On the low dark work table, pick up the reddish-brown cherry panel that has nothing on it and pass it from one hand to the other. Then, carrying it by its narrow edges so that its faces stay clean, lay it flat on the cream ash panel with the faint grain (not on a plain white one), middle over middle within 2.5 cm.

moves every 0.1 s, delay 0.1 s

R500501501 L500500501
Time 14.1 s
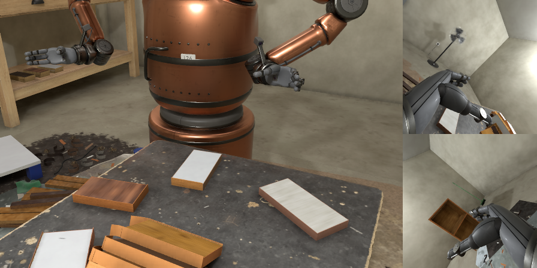C525 R382566535485484402402512513080t513490603i518589604m503590605r489590602e389517619 L545565469454488412412501547081t513510603i518411604m503411605r489410602e603529532

R500504501 L499503501
R499511501e500510497 L499510501e500508498
R499519501e499519497 L499518501e500516498
R500524501e500524497 L500524502e500521499
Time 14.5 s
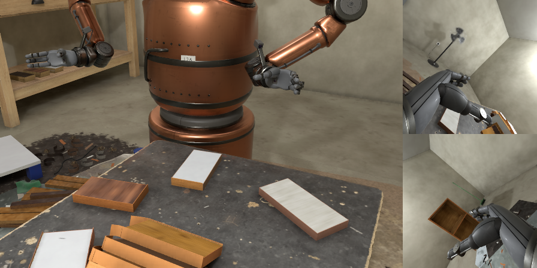C525 R382569535485484402402512513080t513490603i518589604m503590605r489590602e390518618 L545568469454488412412501547081t513510603i518411604m503411605r489410602e602531532

R500525501e500524496 L500524502e499521499
R499523501e500522497 L499521501e500520499
R499521501e499521498 L499520501e500519498
R499518501e498518498 L500517501e502517498
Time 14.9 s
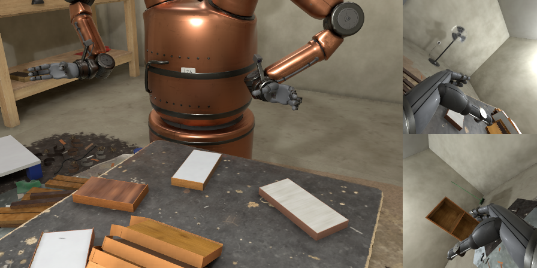C525 R382579534485484402402512513080t513490603i518589604m503590605r489590602e390529618 L545578469454488412412501547081t513510603i518411604m503411605r489410602e602540532

R500511501e498512499 L500510501e503512498
hold
hold
hold
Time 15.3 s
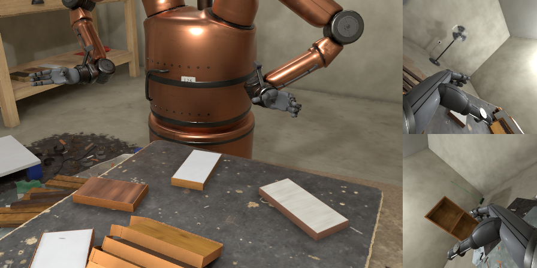C525 R382582534485484402402512513080t513490603i518589604m503590605r489590602e389534619 L545581469454488412412501547081t513510603i518411604m503411605r489410602e603546531

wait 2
Lt500501500i500498500
Lt500507497i500492496m500495498r500498499
Lt500514493i500486492m500490494r500492496
Lt499517489i500481487m500483488r500488493
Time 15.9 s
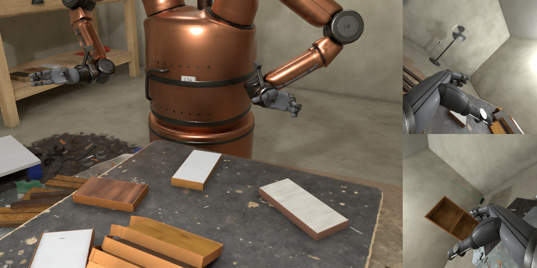C525 R382583534485484402402512513080t513490603i518589604m503590605r489590602e389534618 L545581469454488412412501547081t513512603i518410604m503410605r489410602e603546531

Lt500515488i500485489m500487490r500482488
Lt499509492i500490491m500491493r500487490
Lt501504495m500494495
Lr500497496
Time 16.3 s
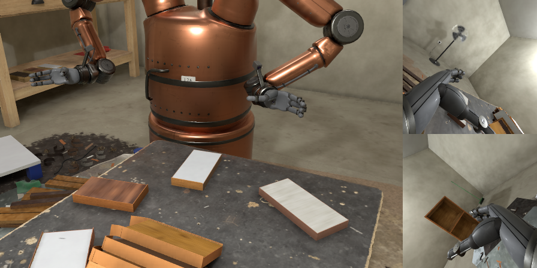C525 R382583534485484402402512513080t513490603i518589604m503590605r489590602e389534618 L545581469454488412412501547081t512530591i518392592m503394594r489392591e603546531

Li500500499m500497498r500498498
Rt500499500i500502500
Rt500493497i500508496m500505498r500502499
Rt499486492i500515491m500512493r500508496
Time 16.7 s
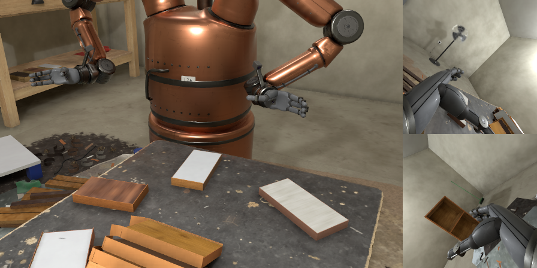C525 R382583534485484402402512513080t513490603i518589604m503590605r489590602e389534618 L545581469454488412412501547081t513531589i518390590m503389591r489389588e603546531

Rt500483489i500518488m500514491r500515490
Rt498486489i500516488m500513490r500516489
Rt501491492i500508493m500511491
Ri500505494r500508494
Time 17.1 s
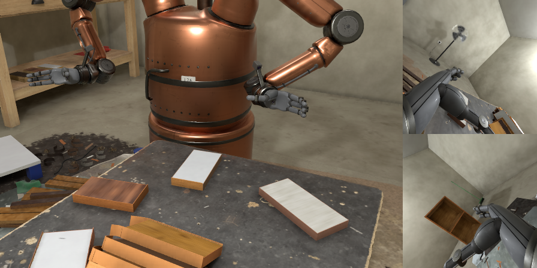C525 R382583534485484402402512513080t512473593i518605596m503603597r489603594e389534618 L545581469454488412412501547081t513531589i518390590m503389591r489389587e603546531

hold
Rt500500499i500500499m500499501r500500499 Lt499500501i500501501m500501501r500501501
R502502497501498501500t500507506i500494504m500490508r500494504 L496501499500502498500t499493507i500511509m500511509r500511509
R505503490503496504500t500511508r500495504 L491502496501504496500t500492508i500503503m500503503r500506505
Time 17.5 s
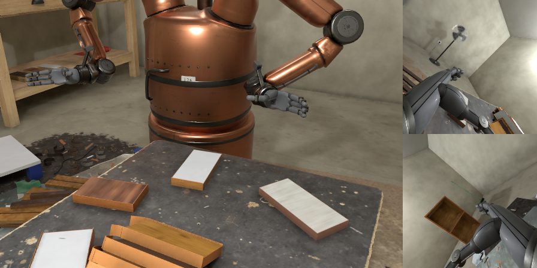C525 R382583534485484402402512513080t513469589i518610590m503610591r489610589e389534618 L545581469454488412412501547081t513531589i518390590m503389591r489389588e603546531

R509504481506493506500m500495504r500496504 L486503493502506493500t500491505i500504502m500502500r500505504
R513505474508490508500t500502502i500496503m500497502r500496503 L481503491503508490500t500500499i500505503m500505503r500504503
R516505470510489509500t500497498i500497503r500495504 L478504489503510488500t500501499i500504504m500505504
R517506467510488510500t500497498i500497503 L476504487503511487500t500501500i500503503
